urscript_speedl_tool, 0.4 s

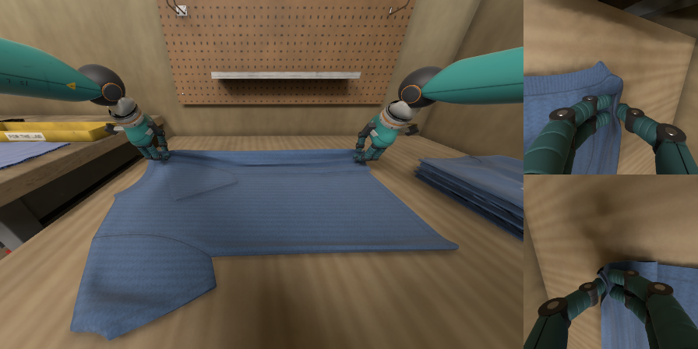R 308 217 507, 0 82 57, 0 57 -82, 0, tips 0 -13 146, 12 4 145, -12 5 146. L -309 215 508, 0 83 56, -1 -56 83, 3, tips 0 14 145, 12 -5 147, -12 -6 145. Base. Head 0 30. Camera 265, 0 50 87, 100 0 0

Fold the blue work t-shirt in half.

speedl(in_tool([-0.001, -0.001, 0.004, 0.00, 0.00, 0.00]), a=5) # right
rq_move(255) # right
set_thumb([0.000, 0.000, 0.000]) # right
set_index([0.000, 0.000, 0.000]) # right
set_middle([0.000, 0.000, 0.000]) # right
speedl(in_tool([-0.001, 0.002, 0.006, -0.01, 0.00, 0.00]), a=5) # left
rq_move(255) # left
set_thumb([0.000, 0.000, 0.000]) # left
set_index([0.000, 0.000, 0.000]) # left
set_middle([0.000, 0.000, 0.000]) # left
set_base([0.000, 0.000, 0.000])
set_head([0.00, 0.00])
